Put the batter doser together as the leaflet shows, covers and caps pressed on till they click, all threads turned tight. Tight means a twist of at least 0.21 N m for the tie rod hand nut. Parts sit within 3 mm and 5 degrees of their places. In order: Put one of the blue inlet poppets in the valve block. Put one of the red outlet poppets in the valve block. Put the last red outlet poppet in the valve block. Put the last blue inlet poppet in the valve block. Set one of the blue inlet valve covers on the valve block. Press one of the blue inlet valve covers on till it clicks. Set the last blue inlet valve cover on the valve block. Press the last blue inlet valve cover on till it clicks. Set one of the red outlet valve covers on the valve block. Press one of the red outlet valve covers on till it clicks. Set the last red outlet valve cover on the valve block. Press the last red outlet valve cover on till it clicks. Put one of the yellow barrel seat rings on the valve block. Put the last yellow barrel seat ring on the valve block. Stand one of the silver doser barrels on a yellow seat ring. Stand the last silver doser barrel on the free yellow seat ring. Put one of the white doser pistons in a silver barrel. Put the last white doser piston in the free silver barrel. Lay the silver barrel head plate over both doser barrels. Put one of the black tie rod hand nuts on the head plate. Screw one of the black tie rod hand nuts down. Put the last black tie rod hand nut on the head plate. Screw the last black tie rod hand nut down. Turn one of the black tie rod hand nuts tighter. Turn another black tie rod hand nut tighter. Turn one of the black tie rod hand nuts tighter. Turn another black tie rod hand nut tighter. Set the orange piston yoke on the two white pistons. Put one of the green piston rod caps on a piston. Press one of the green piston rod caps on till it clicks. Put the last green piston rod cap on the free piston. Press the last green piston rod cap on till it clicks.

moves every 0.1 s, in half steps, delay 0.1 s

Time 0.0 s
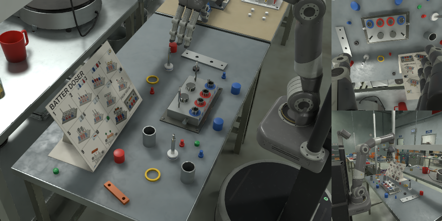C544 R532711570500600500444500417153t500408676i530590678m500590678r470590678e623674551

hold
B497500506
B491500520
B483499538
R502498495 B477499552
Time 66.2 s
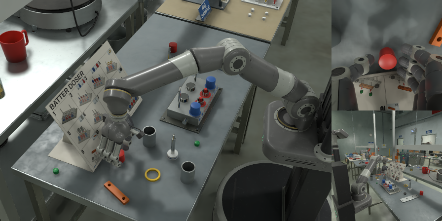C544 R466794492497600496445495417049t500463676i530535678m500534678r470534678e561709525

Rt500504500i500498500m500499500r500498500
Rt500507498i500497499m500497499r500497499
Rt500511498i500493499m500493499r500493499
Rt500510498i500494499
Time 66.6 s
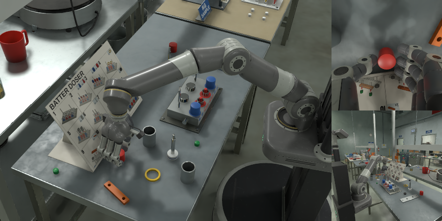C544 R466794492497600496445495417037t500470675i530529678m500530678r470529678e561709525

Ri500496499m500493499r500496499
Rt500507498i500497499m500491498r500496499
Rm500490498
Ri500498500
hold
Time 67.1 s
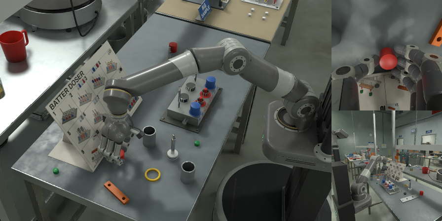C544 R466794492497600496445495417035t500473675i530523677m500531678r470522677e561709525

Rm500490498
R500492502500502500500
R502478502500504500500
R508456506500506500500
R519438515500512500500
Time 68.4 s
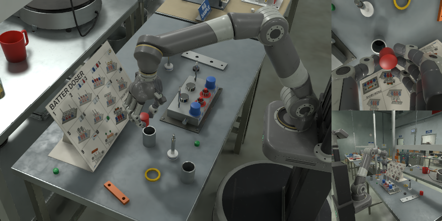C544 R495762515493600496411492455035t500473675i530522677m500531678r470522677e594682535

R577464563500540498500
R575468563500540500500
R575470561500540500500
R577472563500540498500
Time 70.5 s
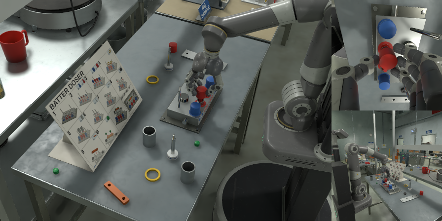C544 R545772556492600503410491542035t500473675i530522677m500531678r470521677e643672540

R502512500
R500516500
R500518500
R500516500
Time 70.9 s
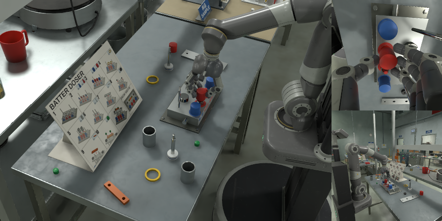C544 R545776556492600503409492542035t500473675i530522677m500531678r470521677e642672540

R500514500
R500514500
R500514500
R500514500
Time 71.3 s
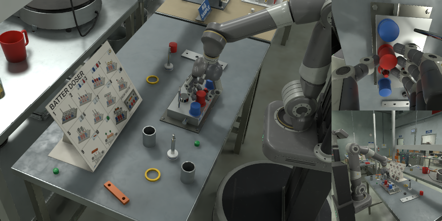C544 R545779556492600503410491542035t500473675i530522677m500531678r470521677e641672540

R500512500
R500510500
hold
hold
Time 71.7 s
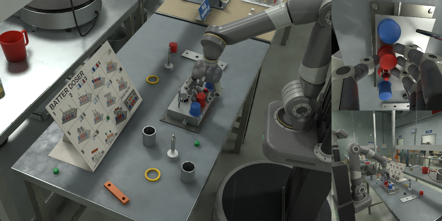C544 R545781556492600503409491542035t500473675i530522677m500531678r470521677e640672540

hold
Rt500503500m500494499
R500500500t500499500m500499500
Rt500498500i500502500m500502500r500502500
Rt500498500i500503500m500503500r500503500
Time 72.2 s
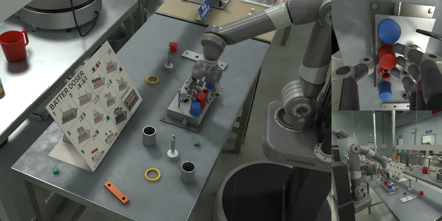C544 R545781556492600503409491542037t500471675i530522677m500531679r470521677e640672540

Rt500497500i500505500m500504500r500505500
Rt500492500i500510501m500507500r500511501
Rt500493500i500510501m500504500r500511501
Rt500494500i500509501m500501499r500509501
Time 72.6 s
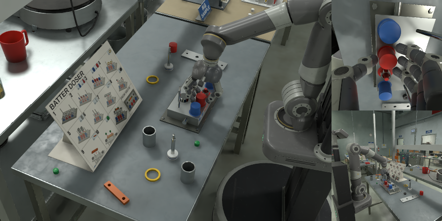C544 R545781556492600503410491542049t500466675i530530677m500537679r470530677e640672540

Rr500505501
hold
R500490500m500499500
R500472500r500501500
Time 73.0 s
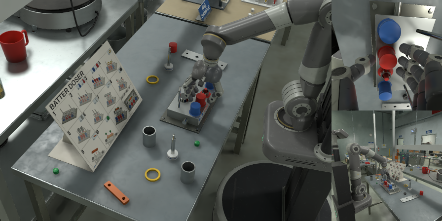C544 R545780556492600503410491542050t500463675i530535678m500536678r470535678e640672540

R494464502
R484468507
R469478515
R455492522
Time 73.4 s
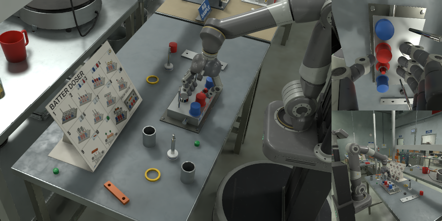C544 R542773558492600503410491542049t500463675i530535678m500535678r470535678e639671540

R459504520
R480510509
R498514502
R502522500
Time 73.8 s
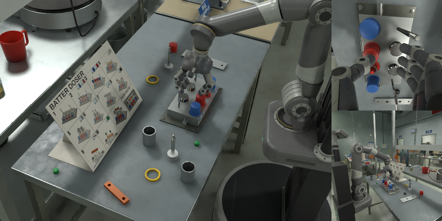C544 R536774560492600503409492542049t500464675i530535678m500535678r470535678e632672541

R500530500t500498501
R500536502
R498538502
R498538502t500496503
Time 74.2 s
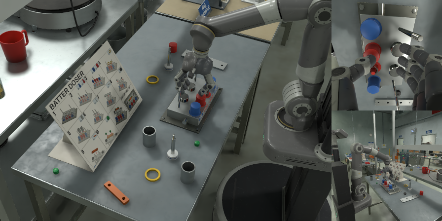C544 R537775560495600502409495542047t500465673i530535678m500535678r470535678e630671541

Rt500495504
hold
Rt500494505
R498530502
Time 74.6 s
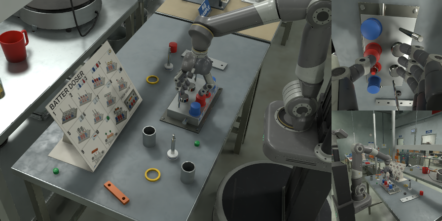C544 R536775560496600502409495542047t500465674i530535678m500535678r470535678e630672541

R498518502t500493505
R500506502t500493505
R500496500t500493504
R502486500t500491502i500503500m500502500r500502500
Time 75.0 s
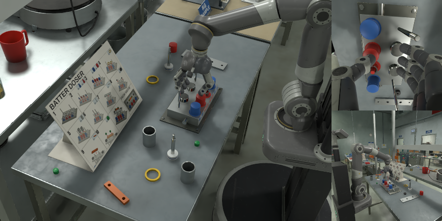C544 R536774560494600502409494542051t500462678i530535678m500535678r470535678e631672541

R502472502
R501454512502498504500t500500498r500502500
R495440528500494502500t500503497
R492438552500492500500t500504497
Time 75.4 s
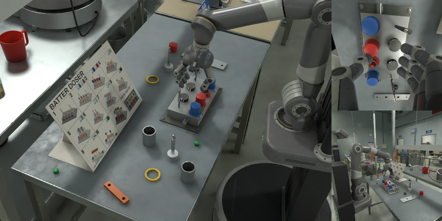C544 R536764563492600503409491540056t500458678i530538678m500537678r470537678e635672541

R487448577500490498500
R486462591500488498500
R484474599500488500500
R484482601500488500500
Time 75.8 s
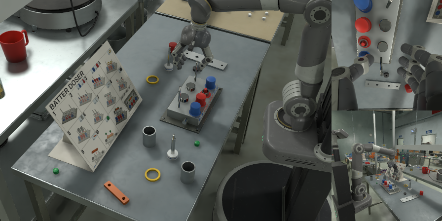C544 R533755583492600502405492532054t500460676i530538678m500537678r470537678e628672543

R485490603500486498500
R485496603502484498500
R483498603502484500500
R485500603500484500500
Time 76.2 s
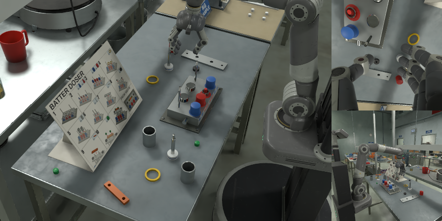C544 R529753605493600501402493520054t500460676i530538678m500537678r470537678e615674549

R485504605500484500500
R485508603502484500500
R484512601502484500500
R484518601502486500500
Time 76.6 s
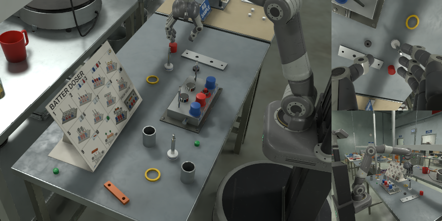C544 R526755628494600500400494507054t500460676i530538678m500537678r470537678e601681560

R484524601502486500500
R484532597500486500500
R486542593500486500500
R486554587502486500500
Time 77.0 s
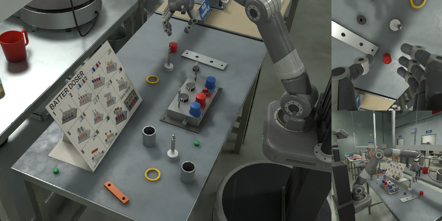C544 R522762650495600499400495496054t500460676i530538678m500537678r470537678e590692576

R487566575502488502500
R490576556502490502500
R494580538502492500500
R495570520502494500500
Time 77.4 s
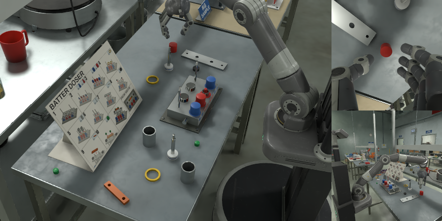C544 R520778664496600498401495488054t500460676i530538678m500537678r470537678e584702587

R496552508502496502500
R500530502502498502500
hold
hold
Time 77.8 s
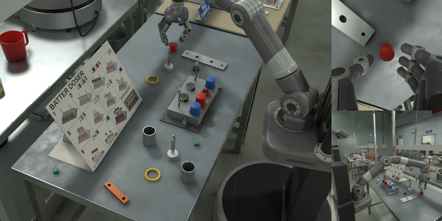C544 R520786665495600499401495486054t500460676i530538678m500537678r470537678e583704588

R500500500
hold
R500508500
R502522498
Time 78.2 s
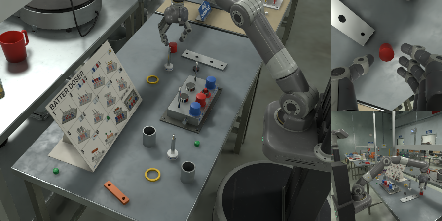C544 R520786665495600499401495486054t500460676i530538678m500537678r470537678e583704588

R502530498
R500528500
R500522500500498500500
R500518500
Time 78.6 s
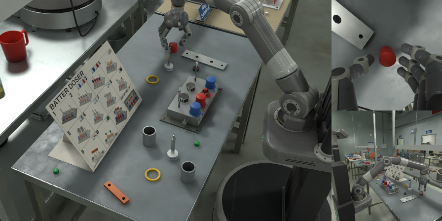C544 R520793665495600499401495485054t500460676i530538678m500537678r470537678e582705589

R500512500
R500506500
hold
hold
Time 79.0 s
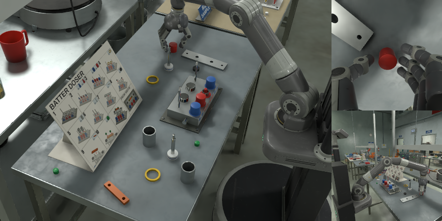C544 R520794665495600499401495485054t500460676i530538678m500537678r470537678e582705589

Rt500508500i500492500m500492500r500492500
Rt500512500i500489500m500488500r500488500
Ri500489500
Rt500503500i500499500m500499500r500499500
Rt500505498i500498499m500498499r500498499
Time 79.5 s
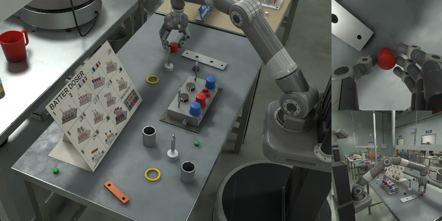C544 R520794665495600499401495485037t500469676i530528678m500529678r470527678e582705589

Rt500508497i500498499m500496498r500497498
Ri500496499m500494499r500496499
Rm500493499r500496500
Rt500506499i500498500r500498500
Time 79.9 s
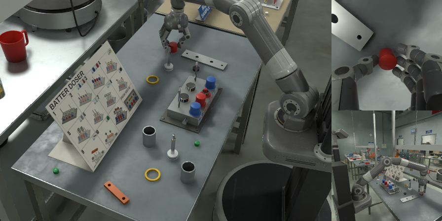C544 R520794665495600499401495485035t500472674i530526677m500530678r470525677e582705589

Ri500498500m500491498r500498500
Rt500506499
R500490500i500498500
R500474498500502500500m500490498r500499500
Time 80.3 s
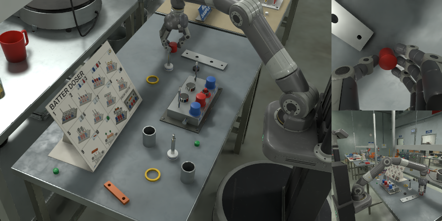C544 R520793665495600499401495486035t500472675i530524677m500530678r470523677e582705589

R502452494500504500500t500507499r500499500
R503430488500506500500
R509416474500508500500
R514412457500510500500
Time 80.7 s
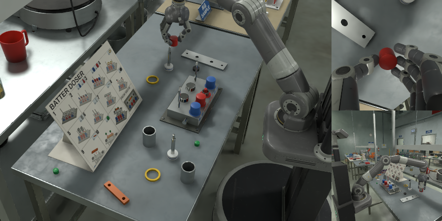C544 R521779662495600499401495490035t500472675i530523677m500530679r470522677e585700585

R519416441500510500500t500507498i500498500m500488497r500498500e525450443
R523426429500512500500
R526436419498514500500
R530446415498514500500t500506499i500501500m500491498r500501500
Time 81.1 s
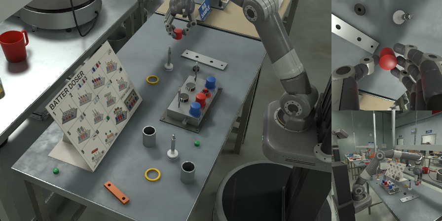C544 R526762647493600500400493499035t500472675i530521677m500530679r470520677e594687571

R530456409498516500500t500504499m500492498
R532462403498516498500t500503499
R532468402500516498500t500503499i500502500r500502500
R532474402500516500500
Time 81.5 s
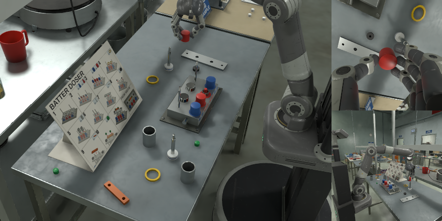C544 R534753623493600502401493513035t500471676i530523677m500530679r470522677e608677556

R532478401498516500500t500505499i500500501m500490498r500500501
R534480400498516500500t500507498i500499500r500498500
R532488399498516500500t500508498i500498500m500489498
R534494398498516500500
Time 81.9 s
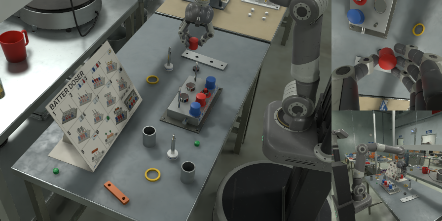C544 R540750604492600502403491524035t500471676i530523677m500529679r470521677e627672546

R534502398498514498500t500507499m500491498
R532512401500514498500t500505499i500501500m500492498r500501500
R530530405500512500500t500503499m500493498r500502500
R528550413498512500500t500502499i500502500
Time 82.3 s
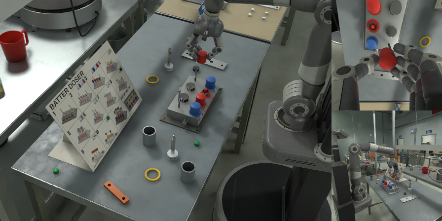C544 R547753581492600504406491534035t500472676i530523677m500530679r470522677e643672540

R521564433498510500500i500502501r500502501
R512576455498508500500m500494499
R509570474498506500500t500505499i500500501m500492498r500500501
R504552490500504500500t500507499i500498500r500498500
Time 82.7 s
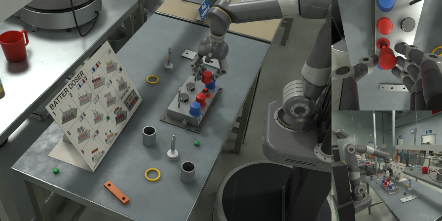C544 R551770570492600504409491541035t500470676i530524678m500529679r470523678e647672539

R502532498i500498499r500498499
Rt500505498i500499499m500493498r500499499
Rt500503499i500501500r500501500
R500498500m500494498
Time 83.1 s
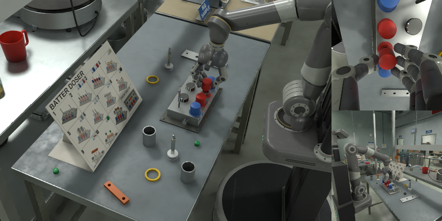C544 R551772570492600504409491541035t500471676i530523677m500529679r470522677e646672539

Rt500502500m500494499
R500500500498500500500t500503499
R500504500498500498500
R498508500498500496500
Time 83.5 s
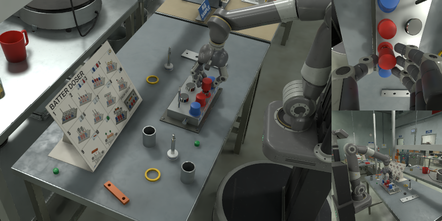C544 R551773570493600503409492541036t500470676i530524678m500529679r470523678e645672539

R498514500
R500516500
R502516500m500493498
R500514500t500504499
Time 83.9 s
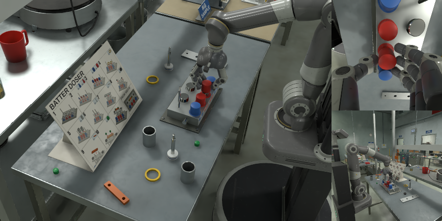C544 R551776570494600502409493541036t500470676i530524678m500529679r470523678e643672539

R500514500
R500514500m500493498
R500514500t500505499
R500514500
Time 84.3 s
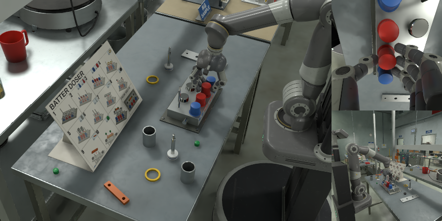C544 R551779570494600502409493541035t500470676i530524678m500529679r470523678e642672540

R500512500
R500508500
hold
hold
